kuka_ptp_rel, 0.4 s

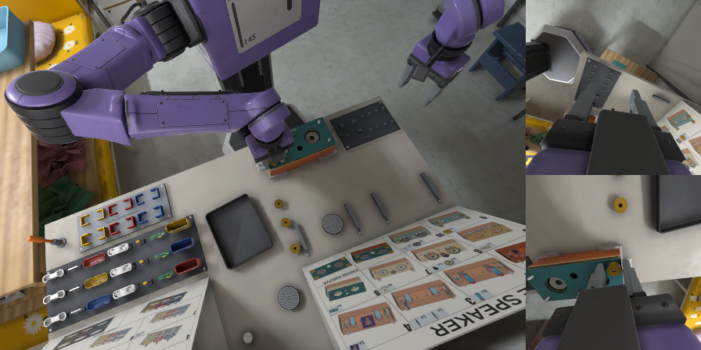R joints 124 52 55 129 -54 -85 102, 390 -175 80, 0 0 -100, -16 -99 0, 33. L joints 128 48 56 111 84 93 -62, 466 198 141, 0 0 -100, 100 5 0, 63. Torso joints 636. Base. Camera 643 -291 685, -36 11 -93, 54 83 -11

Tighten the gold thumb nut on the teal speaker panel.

R: PTP_REL {A1 -6.62, A2 2.30, A3 6.77, A4 -0.06, A5 -0.68, A6 -4.85, A7 -46.55}
L: PTP_REL {A1 -0.07, A2 0.01, A3 -0.02, A4 0.00, A5 -0.02, A6 -0.07, A7 0.02}
